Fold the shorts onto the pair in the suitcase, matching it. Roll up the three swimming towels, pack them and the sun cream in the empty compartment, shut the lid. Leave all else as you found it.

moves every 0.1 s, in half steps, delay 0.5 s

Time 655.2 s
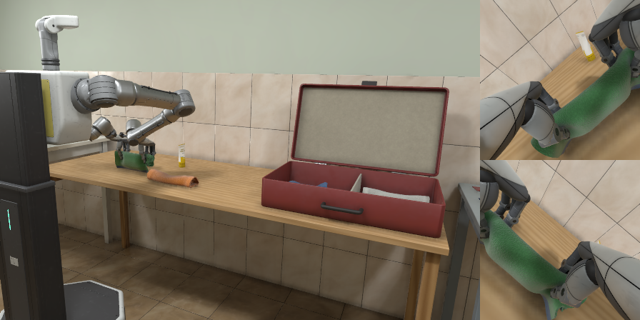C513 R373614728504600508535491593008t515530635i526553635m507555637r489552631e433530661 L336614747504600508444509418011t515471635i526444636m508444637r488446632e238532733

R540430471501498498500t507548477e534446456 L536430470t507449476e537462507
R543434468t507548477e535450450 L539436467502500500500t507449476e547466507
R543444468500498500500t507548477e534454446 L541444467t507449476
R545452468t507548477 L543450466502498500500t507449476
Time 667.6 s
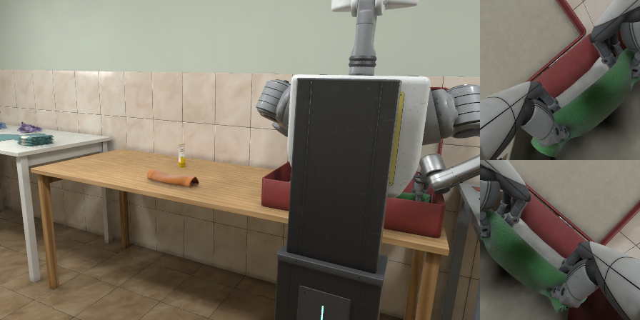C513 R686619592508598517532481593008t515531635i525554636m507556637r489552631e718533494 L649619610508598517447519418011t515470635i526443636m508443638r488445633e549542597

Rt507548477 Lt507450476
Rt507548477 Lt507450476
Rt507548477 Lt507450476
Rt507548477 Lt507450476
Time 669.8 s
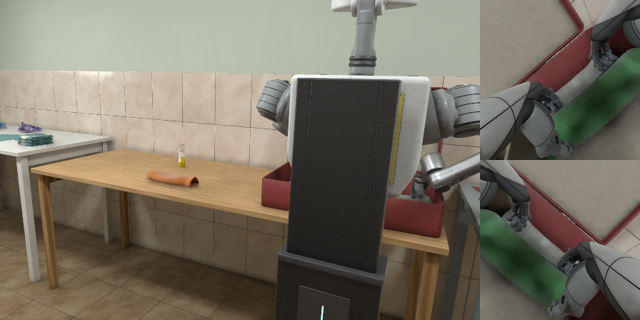C513 R686620590505599512532487594070t511507634i525594635m506594635r489592632e718531495 L648620609506599512446513417071t511493634i525406635m507407635r489407631e549542597

R498498500498500500500 L498498500497500503500
R498500500497500503500 L500498500
R500500500497500503500 L500500500496500501500
R500498500496500501500 L498500500496500501500
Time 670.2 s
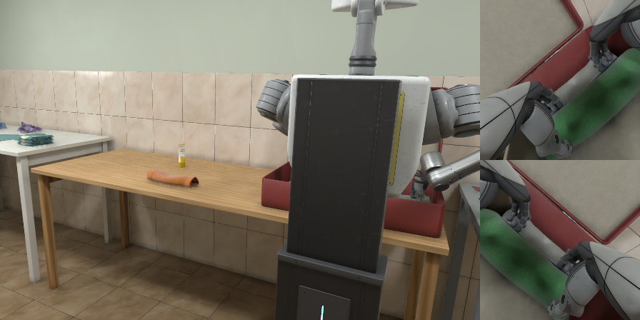C513 R686621591504600509532490594068t512509634i525593635m506593635r489594631e717530496 L648621609505600509446510416068t512491634i524407635m507407635r488407631e549541597

hold
R498498500498500500500 L498498499496500501500
R498498500496500501500 L498500499
L498500500498500500500
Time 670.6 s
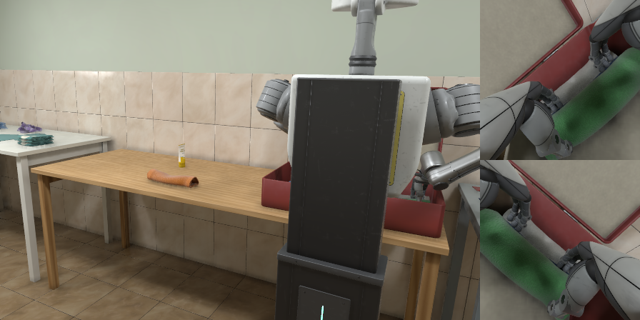C513 R686621591503600507532493594068t512509634i525593635m506593635r489594631e717529497 L648621609503600507446507416068t512491634i524407635m507407635r488407631e550539598

hold
R498498499
hold
R498492499 L498492499
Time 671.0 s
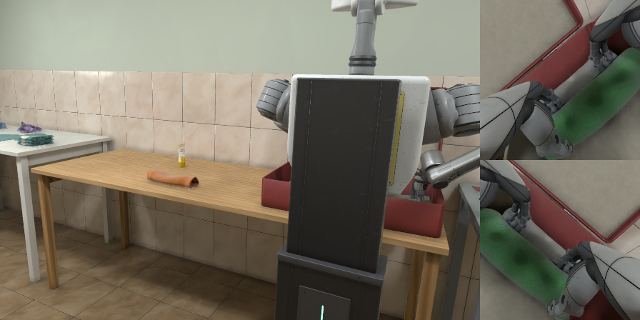C513 R686621591502600504532495595068t512509634i525593635m506593635r489594631e717528498 L648621609502600504446504416068t512491634i524407635m507407635r488407631e550539598

R498484499 L498482499
R498472499 L498472499
R498460499 L497460497
R497450495e502462501 L497448497
R496440493e504450499 L496440493e500456508
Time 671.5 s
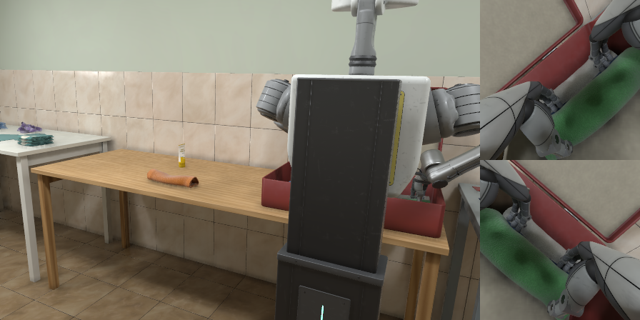C513 R686621591502600503532496595068t512509634i525593635m506593635r489594631e716527498 L648621609502600503446504416068t512491634i524407635m507407635r488407631e550539598

R494434491498500500500 L494436491499500502500
R493434487 L493434487
R490436484496500501500 L490434484
R488436478 L486436479498500500500e489458505
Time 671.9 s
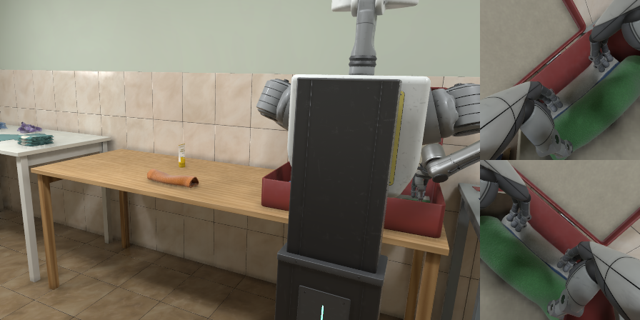C513 R686614591502600504532496595068t512509634i525593635m506593635r489594631e717523497 L648614609502600503446504416068t512491634i524407635m507407635r488407631e549536599

R485436475 L485438475496500501500e493454504
R484438469498500500500 L484438471e493456504
R481446468497500503500 L483446467
R484452471e500460484 L484452471499500502500
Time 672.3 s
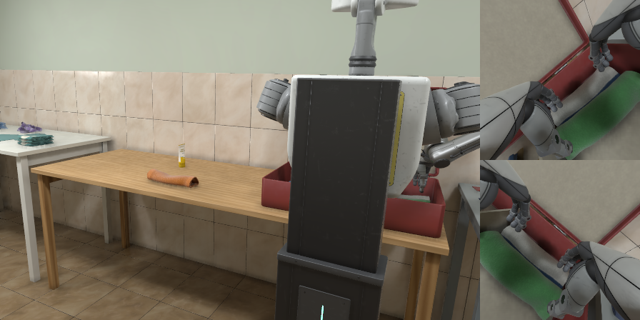C513 R685601589501600503532497595068t512509634i525593635m506593635r489594631e719512495 L647601607501600503446503416068t512491634i524407635m507407635r488407631e548526600

R488462476 L488462476
R489472482 L489474482
R493484489 L493484489
R495492495
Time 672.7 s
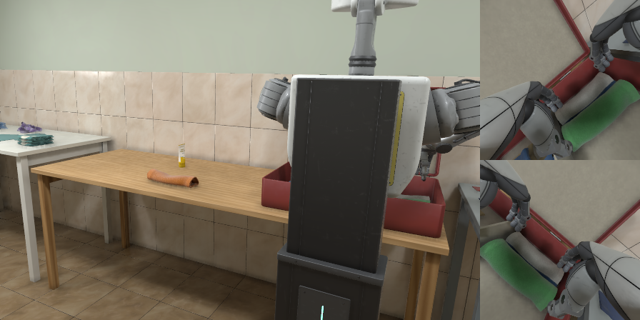C513 R682587583501600502532498595068t512509634i525593635m506593635r489594631e720502490 L644587601501600501446502416068t512491634i524407635m507407635r488407631e545516602

L498496499
hold
hold
hold
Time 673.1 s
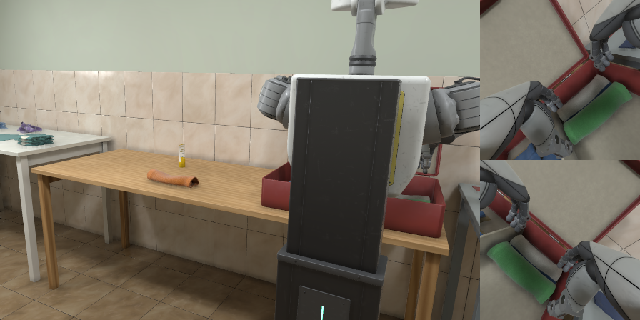C513 R680580578500600501533499595068t512509634i525593635m506593635r489594631e720496486 L642580597501600501446501416068t512491634i524407635m507407635r488407631e544511602

hold
R496498501
hold
L496498499
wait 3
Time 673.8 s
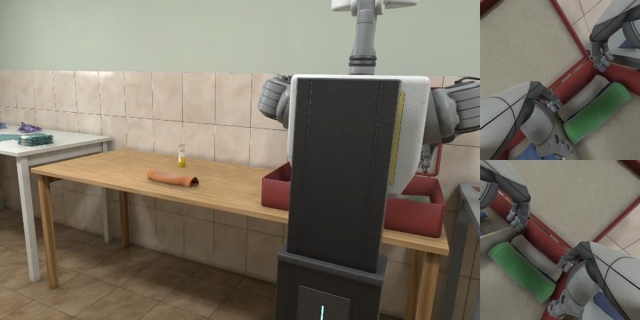C513 R680580578500600501532499595068t512509634i525593635m506593635r489594631e720495486 L642580596500600501446501416068t512491634i524407635m507407635r488407631e544510602

B500502500
B500507500
B500512500
B500516500
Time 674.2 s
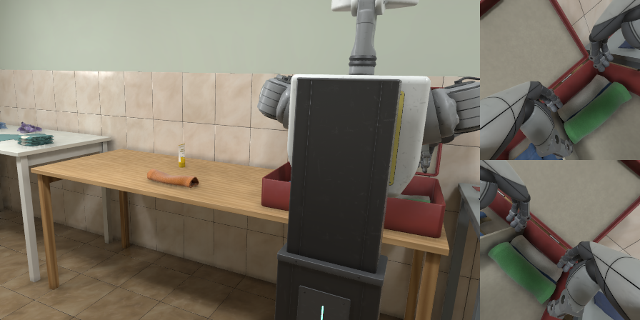C513 R679580578500600501532500595068t512509634i525593635m506593635r489594631e720495486 L642580596500600501446501416068t512491634i524407635m507407635r488407631e544510602

B500521501
B500526501
B500530501
B500534500
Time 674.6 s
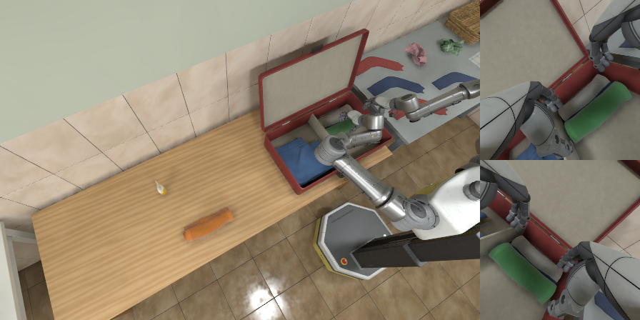C566 R694811469499600500441499581068t512509634i525593635m506593635r489594631e793726449 L658811448499600500538501408068t512491634i524407635m507407635r488407631e597741371

B500538501
B500542501
B500546501
B500550501
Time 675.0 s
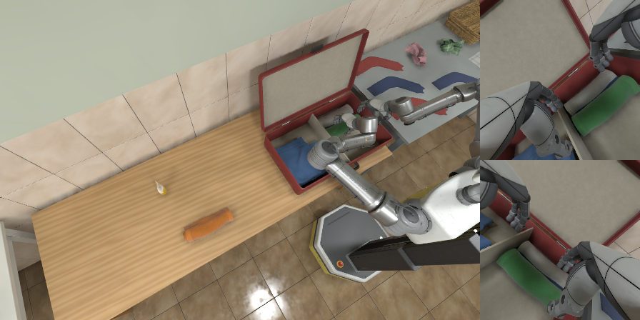C566 R684811464499600500441499581068t512509634i525593635m506593635r489594631e784726445 L648811443500600500539501408068t512491634i524407635m507407635r488407631e589741366

B500553501
B499556501
B499559501
B500562502
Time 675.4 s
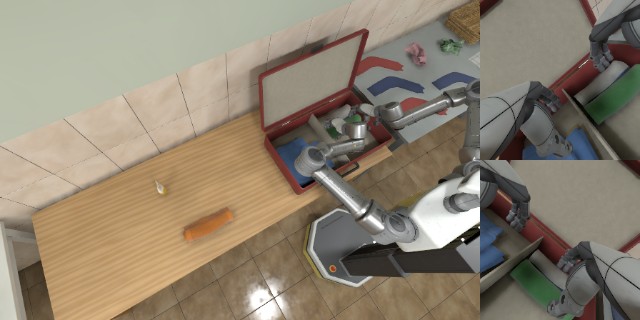C566 R669811455499600500441500580068t512509634i525593635m506593635r489594631e770726438 L632811435500600500539501408068t512491634i524407635m507407635r488407631e575741358

B500564502
B500566502
B500568501
B500570501
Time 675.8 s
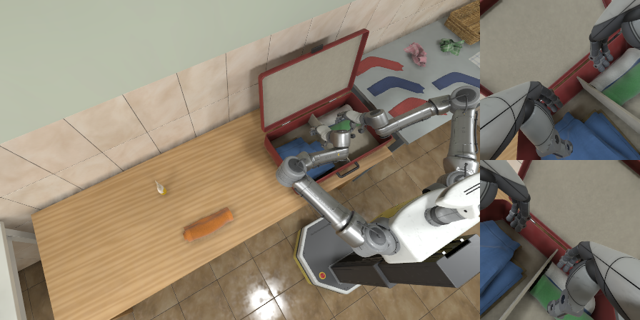C566 R647811444499600500440500580068t512509634i525593635m506593635r489594631e749726427 L611811423500600500539501408068t512491634i524407635m507407635r488407631e554741346

B500572502
B500573502
B500573501
R500498497 B499574501
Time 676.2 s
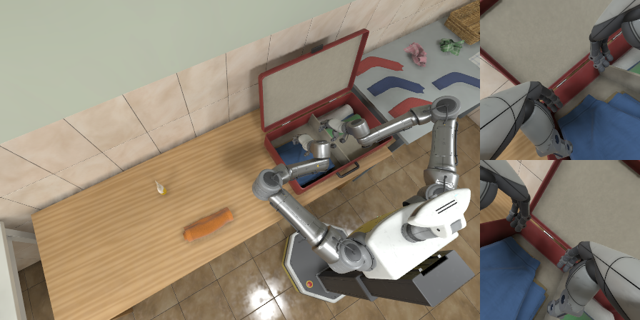C566 R624811431499600500440500580068t512509634i525593635m506593635r489594631e723726413 L588811410500600500540501408068t512491634i524407635m507407635r488407631e529741332

B499574502
B500574502
B500573502
B500572502
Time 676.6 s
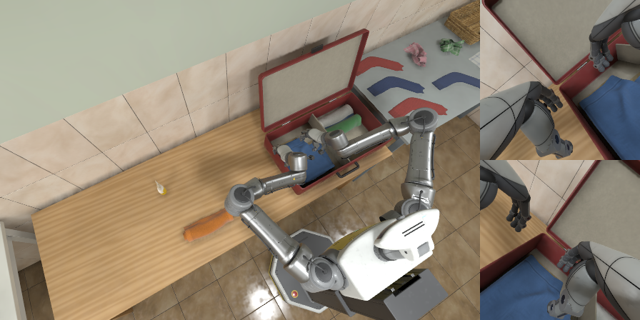C566 R592811414499600500439500580068t512509634i525593635m506593635r489594631e695726398 L556811392500600501540501408068t512491634i524407635m507407635r488407631e501741316

B500571502
B500570501
B500569501
B500567501
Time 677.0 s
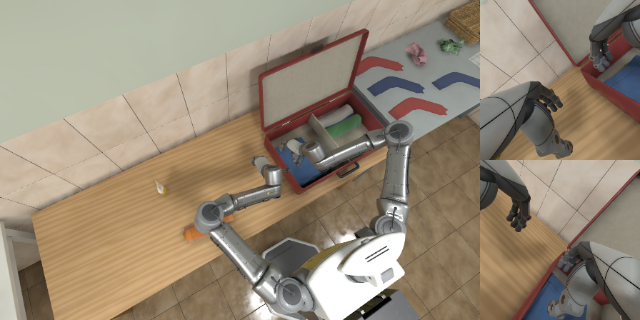C566 R567811399499600500439499579068t512509634i525593635m506593635r489594631e666726382 L531811378500600501540501409068t512491634i524407635m507407635r488407631e472741299

B499564502
B499561502
B500558501
B500555501
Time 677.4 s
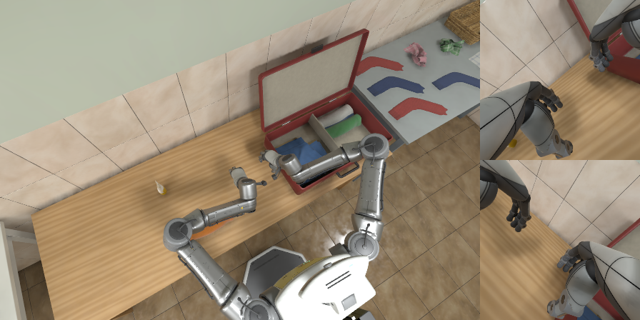C566 R535811381499600500439500579068t512509634i525593635m506593635r489594631e638726367 L499811360500600500541501409068t512491634i524407635m507407635r488407631e444741283

B500553501
L501500498 B500549501
B500545501
B500542501
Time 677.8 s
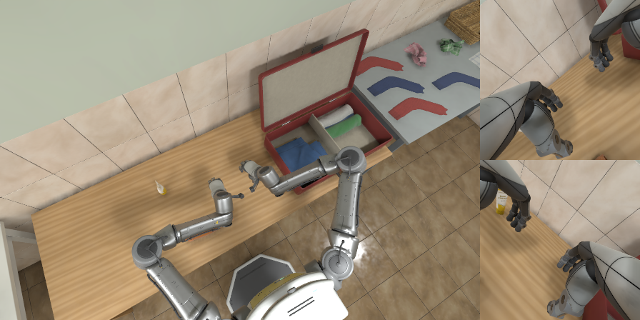C566 R510811367500600500438500579068t512509634i525593635m506593635r489594631e612726352 L474811345500600501541501409068t512491634i524407635m507407635r488407631e419741268

B500538501
B500534501
B500529501
B500524500
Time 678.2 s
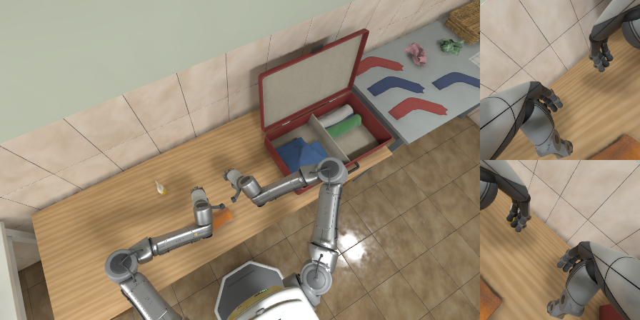C566 R490811355500600500438500579068t512509634i525593635m506593635r489594631e591726341 L454811334500600501542501409068t512491634i524407635m507407635r488407631e399741256

B500520500
B500516500
B500511500
B500506500
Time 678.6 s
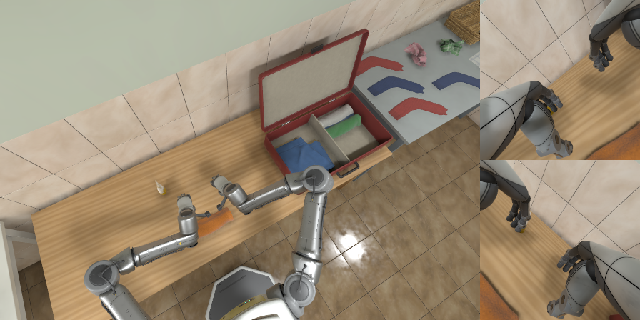C566 R475811347500600500438500578068t512509634i525593635m506593635r489594631e576726332 L440811325500600501542501409068t512491634i524407635m507407635r488407631e384741246

hold
hold
R507504492i500501500m500501500 L505504494r500499500
R507510482t499496500i500504500m500504500r500504500 L506510484t499504500i500496500m500496500r500496500
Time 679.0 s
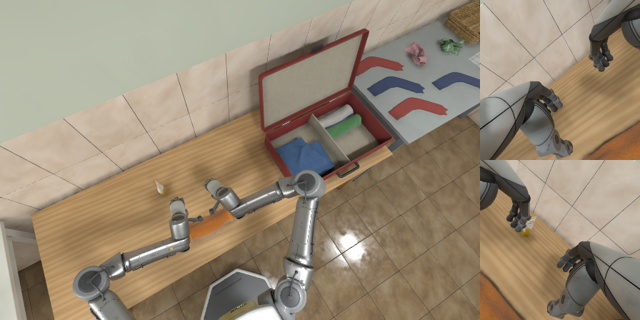C566 R468811343500600500438500578068t512509634i525593635m506593635r489594631e568726328 L432811321500600501542501409068t512491634i524407635m507407635r488407631e376741242

R509516474502502501500t499493500i500508500m500508500r500508500 L507518477502502501500t499507500i500493500m500492500r500492500
R512520468t498490500i500510500m500510500r500510500 L509524474502504501500t498510500i500490500m500490500r500490500
R516530463503504500500t498489500i500511500m500511500r500511500 L515532468503504500500t498511500i500489500m500489500r500489500
R520538459503504500500t498489500i500509500m500510500r500510500 L516538466503504500500t498511500i500489500m500490500r500490500
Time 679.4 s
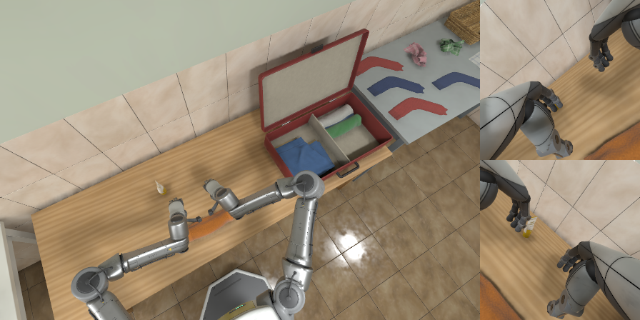C566 R468811342499600500438499578068t512509634i525593635m506593635r489594631e567726327 L432811321500600501542501409068t512491634i524407635m507407635r488407631e375741241

R520542459502504501500i500506500m500507500 L516542466502504501500
R517542462502502501500i500503500e498534506 L515544468502504501500e500534500
R516542466502502501500 L512544471502504501500e501532498
R513542469502504501500 L509544474502504501500e501532498
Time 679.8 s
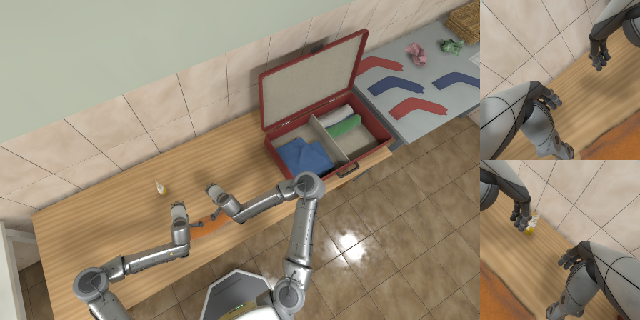C566 R470816337499600501439498579086t510500634i525602635m506602635r489603631e569730327 L434816316499600502540502408085t510500634i524398635m507398636r488397631e374745240

R512544474503504500500 L510546477502504501500
R510544477503504500500 L509544481503502500500
R509546481502504501500 L506544484503502500500
R506548484502504501500e489544501 L505546485503504503500
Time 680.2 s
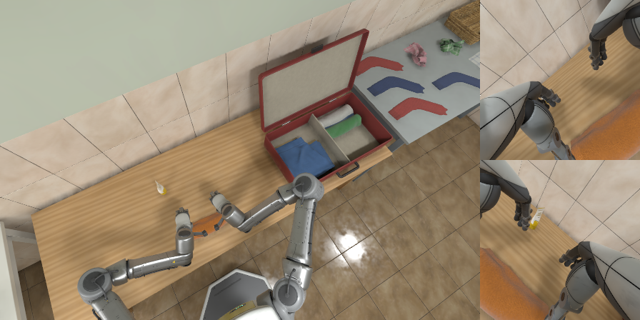C566 R474824330498600503441497581103t509491633i525611635m506610635r488611632e569738328 L437825310498600503538503407103t509509633i525389635m507390636r488389631e373752240

R505548488e489538501 L502546491
R504548493503502500500e489538501 L500548494502502501500
R501550496e490542499 L500548497
R498546499e493534499 L501546498
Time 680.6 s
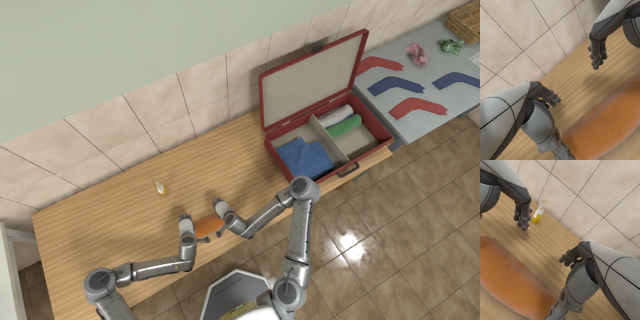C566 R477835324497600505444495582103t509491633i525611635m506611635r489611632e568747329 L440836305498600505535506407103t509509633i525389635m507390636r488389631e374760239

R498544499e490528499 L500542497
R501536498 L500534497
R501526496 L500526497
R500518497 L500518497
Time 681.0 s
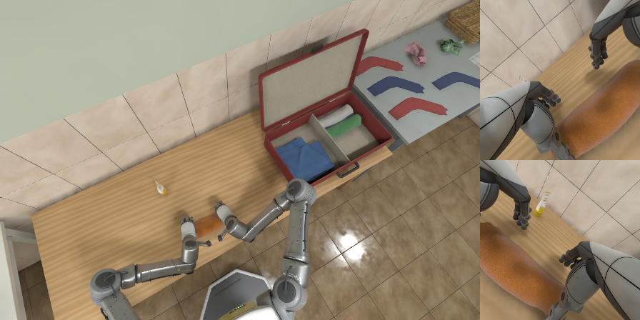C566 R478846322497600506445493584103t509491633i525611635m506611635r489611632e566757329 L440847304496600506533507406103t509509633i525389635m507390636r488389631e375769238

R500510497 L500508497
hold
hold
hold
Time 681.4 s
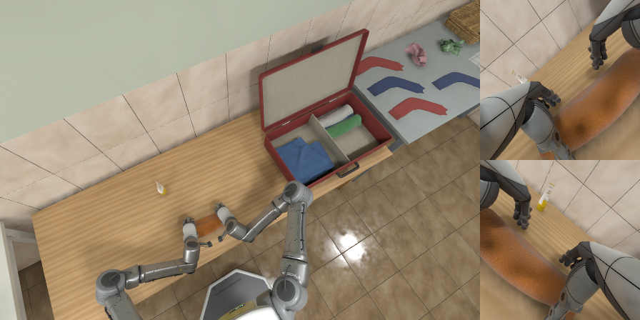C566 R478855322497600506445493584103t509491633i525611635m506611635r489611632e565764329 L440855304496600506533507406103t509509633i525389635m507390636r488389631e377775237

hold
Rt500503500i500498500m500498500r500499500 Lt500497500i500503500m500501499r500502500
Rt501506500i500495500m500495500r500496500 Lt501494500i500506500m500504499r500505500
Ri500495500m500495500r500496500 Li500506500m500505500
Rt501505500i500496500m500495500r500496500 Lt501495500i500505500m500506500r500505500
Rt501506500i500496500m500495500r500496500 Lt501495500i500506500m500506500r500505500
Rt501506500i500496500m500495500r500496500 Lt501494500i500505500m500505500r500505500
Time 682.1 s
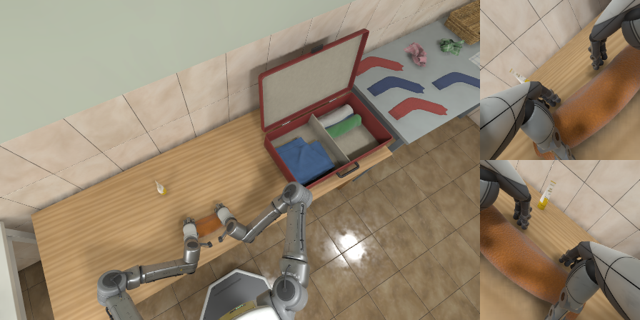C566 R478858322497600506445493584103t509491633i525611635m506611635r489611632e564766328 L440858304496600506533507406103t509509633i525389635m507390636r488389631e377777237

Rt501506500i500496500m500495500r500495500 Lt501494500i500505500m500506500r500505500
Rt501506500i500496500m500495500r500495500 Lt501494500i500506500m500505500r500505500
Rt501506500i500496500m500495500r500495500 Lt501494500m500505500r500505500
Rt501506500i500496500m500495500r500495500 Lt501494500i501505500m500505500r500505500
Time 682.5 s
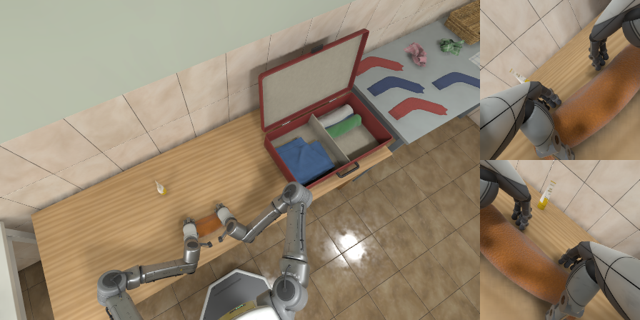C566 R478858322497600506445493584091t510498634i525605636m506605635r489607631e564766328 L440858304496600506533507406090t510502634i524396635m507395635r488394631e377777237

Rt501505500i500496500m500495500r500495500 Lt501494500i501505500m500505500r500505500
Rt501505500i500496500m500495500r500495500 Lt501495500i500505500m500505500r500505500
Rt501505500i500496500m500495500r500495500 Lt501495500i500505500m500505500r500505500
Rt501505500i500496500m500495500r500495500 Lt501495500i500505500m500505500r500505500
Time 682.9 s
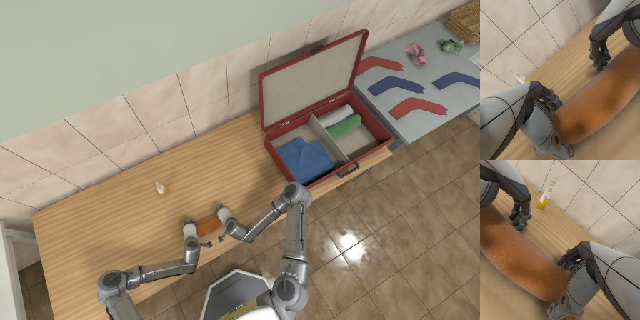C566 R478858322497600506445493584078t511505634i525600636m506599635r489601631e564766328 L440858304496600506533507406076t511495634i524403635m507402635r488401631e377777237

Ri500496500m500495500r500495500 Li500505500m500505500r500505500
Rt501504501i500495500m500495500r500495500 Lt501496500i500505500m500505500r500505500
Ri500495500m500495500r500495500 Lt501496500i500505500m500505500r500505500
Rt501503500i500495500m500495500r500495500 Li500505500m500505500r500505500
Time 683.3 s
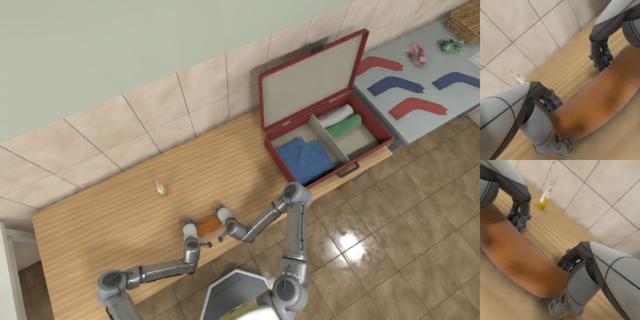C566 R478858322497600506445493584067t512511634i525595636m506593635r489595631e564766328 L440858304496600506533507406065t512489634i525409635m507408635r489407631e377777237

Rt501503500i500495500m500495500r500495500 Lt501497500i500505500m500504500r500505500
Rt501504500i500495500m500495500r500495500 Lt501496500i500505500m500504500r500505500
Ri500495500m500495500r500495500 Li500505500m500504500r500505500
Rt501504500i500495500m500495500r500495500 Lt501496500i500505500m500504500r500505500
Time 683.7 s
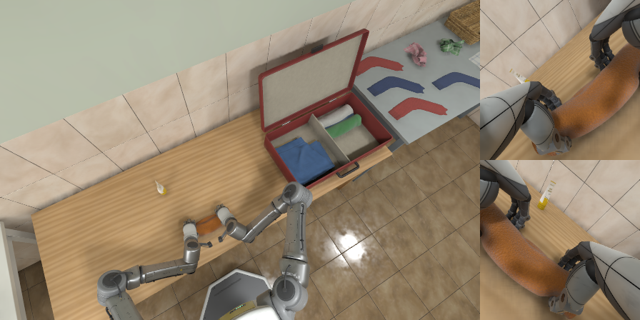C566 R478858322497600506445493584055t513516634i525589636m506586635r489588631e564766328 L440858304496600506533507406053t513484634i525416635m507415635r489414631e377777237

Rt501504500i500495500m500495500r500495500 Li500505500m500504500r500505500
Rt501504500i500495500m500495500r500495500 Lt501497500i500505500m500504500r500505500
Rt501504500i500494500m500495500r500495500 Lt501496501i500505500m500504501r500505500
Rt501504500i500494500m500495500r500495500 Li500506500m500504501r500505500
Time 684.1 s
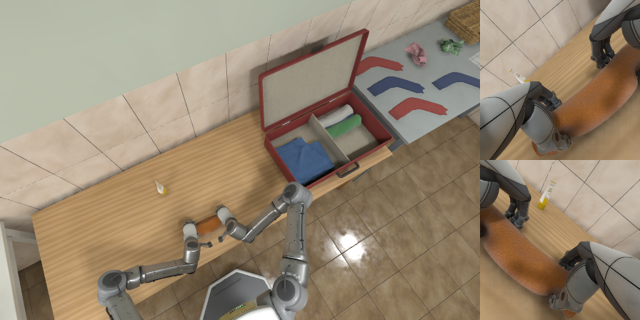C566 R478858322497600506445493584045t514520634i525583636m506580635r489582631e564766328 L440858304496600506533507406043t514480634i525422635m506420635r489420631e377777237

Rt501505500i500494500m500495500r500495500 Lt501495500i500506500m500505500r500505500
Rt501505500i500494500m500495500r500494500 Lt501493500i500506500m500506500r500505500
Rt501506500i500494500m500495500r500494500 Li500507500m500506500r500505500
Rt501506500i500493500m500494500r500494500 Lt501493500i500507500m500505500r500505500
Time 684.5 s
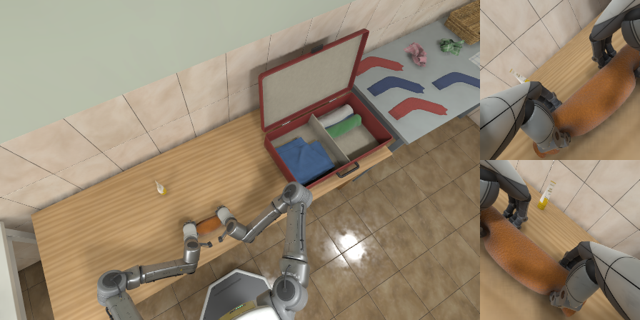C566 R478858322497600506445493584035t514524634i525577636m506574635r489576631e564766328 L440858304496600506533507406035t514478634i525427636m506425635r489426631e377777237

Rt501507499i500493499m500494499r500494500 Lt501492499i499508499m500506499r500506500
Rt501503499i500491499m500493499r500494499 Lt501494499i499509499m500506499r500506500
Ri500491499m500493499r500493499 Lt501496499i499505499m500506500r500506500
Rm500493499r500493499 Li499503499m500506500r500506499
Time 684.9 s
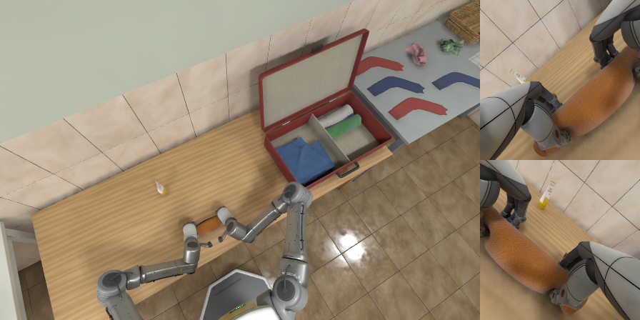C566 R478858322497600506445493584026t515527635i525570636m506569636r489570632e564766328 L440857304496600506533507406026t514475635i525433636m506431635r489432631e377777237

Ri499491499m500493499 Lt501496499m500506499r500507499
Ri499491499m500493499r500494500 Lm500507499r500507499
Ri499494499m500493499r500494500 Lm500507499
Rt501507499i499497498m500492498r500493499 Lm500507499r500504499
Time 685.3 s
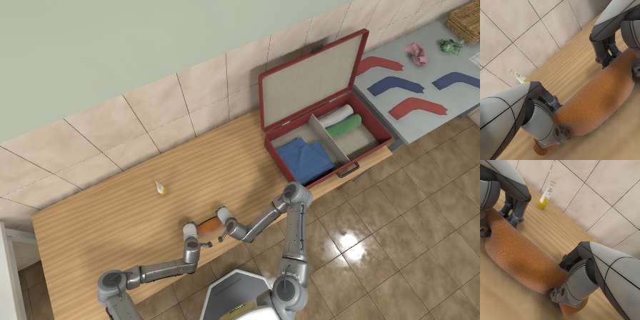C566 R478858322497600506445493583022t515528635i525566636m506565636r489564632e564766328 L440857304496600506533507406019t515472635i525437637m507436636r489437632e377777237

Rt501509499i499496498m500497498 Lt502486497i499508497m499504497
Rt503525494i497486495m499493496 Lt503469491i497517493m499509494
Rt505541487i495477491m499489494 Lt506455482i496524489m499513492
Rt507550479i493471487m499485492 Lt506453479i496525488m499515492
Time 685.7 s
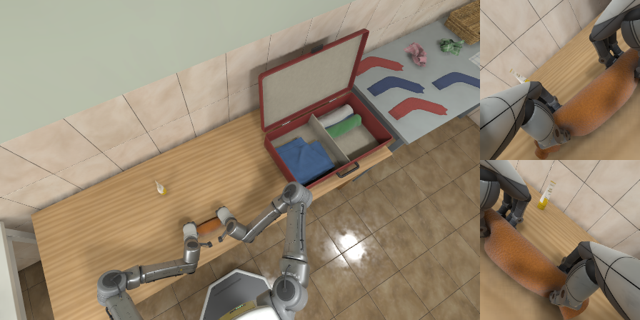C566 R478858322497600506445493584020t514523635i526560637m507560637r489558632e564766328 L440857304496600506533507406018t514474635i525438637m507441636r489444632e377777237

Rt506549479i493473486r500491496 Lt506455479
Rt506548479i493473486m497484492 Lt506455479i496524488m496515492r500508496
Rt507549478i492473486m495484492 Lt506455479i496525488m495516492
Rt507549478m497483491 Lt506455479m498517492
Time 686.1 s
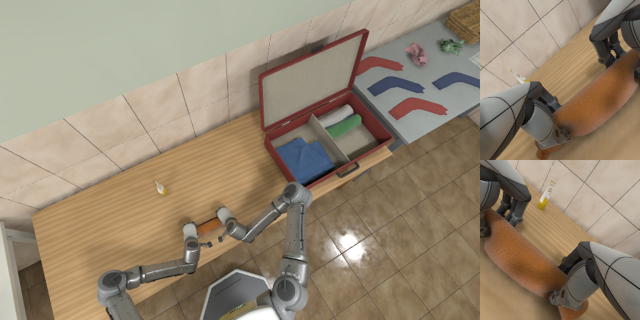C566 R478858322497600506445493584018t514523635i526558636m507558636r489555632e564766328 L440857304496600506533507406014t515472634i524441635m507443636r489446632e377777237

Rt507549478 Lt506454479m500517492r501506497
Rt507549478m497483492 Lt506453478i495526487m498517491
Rt507549478 Lt506453478m500518491
Rt507550478m498482491 Lt507452478i494527487m499518491
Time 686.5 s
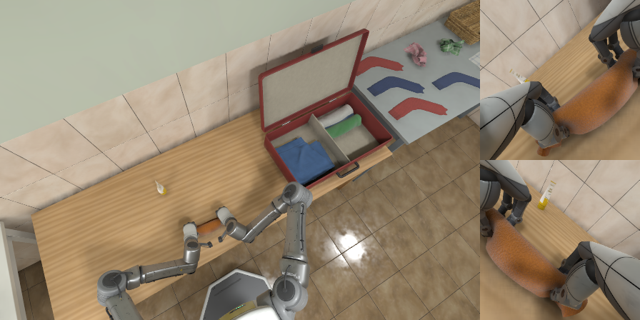C566 R478858322497600506445493583013t515527635i526555636m508557636r488555633e564766328 L440857304496600506533507406010t515469634i524443635m508443636r488446632e377777237

Rt507550478m497482491 Lt507452478
R501498498t507550478 Lt507451477
R500496500t507550478 L500500497t507450477
Rt507550477 L500498497t507450477
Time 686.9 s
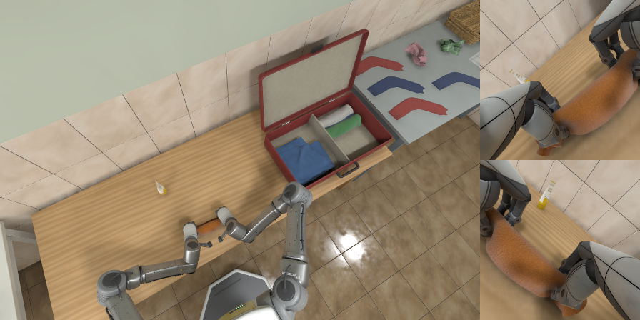C566 R478858322497600506446493584012t515527635i526555636m508557636r488554632e564766328 L440857304496600506533507406009t515469634i524444636m506444637r489448631e377777237

R501496498t507550477 Lt507450477
R501494498t507550477 L500498497t507450476i493526486
Rt507550478 L500496497t507450476e497490503
R500494497t507550478 L500496497t507450476
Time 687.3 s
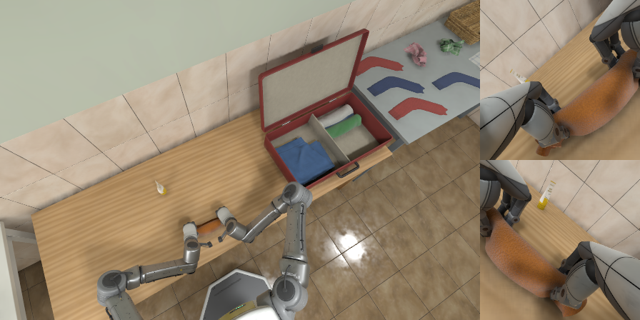C566 R478857322497600506446493584012t515527635i526555636m507556637r488554632e564766328 L440857304496600507533507406009t515470635i525446636m507445637r489448631e377777237

R500494497t507550477 L500496497t507450476
R501494498t507551477 L500494497t507450476
R501494498t507551477 L498494499t507450476
R500494497t507550477 L498494499t507450476
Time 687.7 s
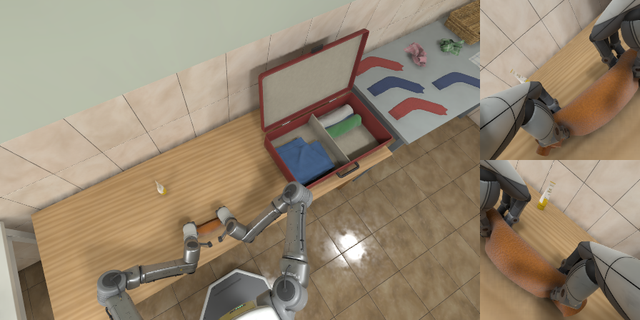C566 R478857322497600506446493584012t515527635i526555636m507556637r488554632e565765328 L440857304496600506533507406009t515470635i525445636m507445637r489448631e377777237

R500494497t507550477 Lt507450476
Rt507550477 L498496496t507450476
R500494497t507550477 L500494497t507450476
R500494497t507550477 L500494497t507450476
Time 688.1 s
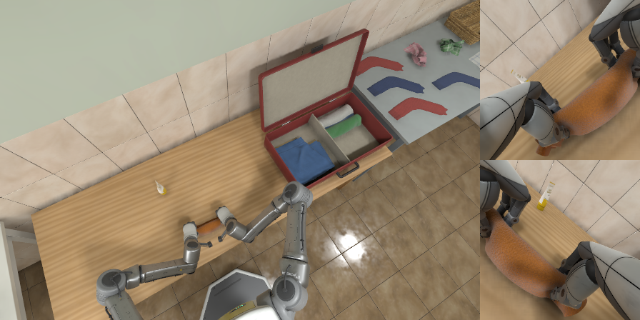C566 R478856322497600506446493584012t515527635i526555636m507556637r488554632e565765328 L440856304496600506533507406009t515470635i525445636m507445637r489448631e377776238

R501494498t507550477 L500494497t507450476
Rt507550477 Lt507450476
R500494497t507550477 L498496499t507450476
R500494497t507550477 L498494499t507450476
